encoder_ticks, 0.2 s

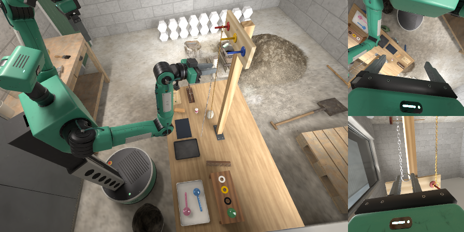R joints 61 13 9 111 -8 -96 -4, 670 -455 1477, 89 -39 -22, 39 92 -6, 27. L joints 160 8 -103 73 -22 109 -111, 346 -35 1631, 0 0 -100, 0 100 0, 110. Torso joints 770. Camera 234 -788 1939, 30 47 -83, 75 -66 -11
2745,2202,2149,3312,1960,961,1999,27,3870,2137,879,2875,1793,3287,784,110,770

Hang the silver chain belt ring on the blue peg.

2789,2215,2130,3285,1895,1015,2035,0,3870,2137,879,2875,1793,3287,784,110,770
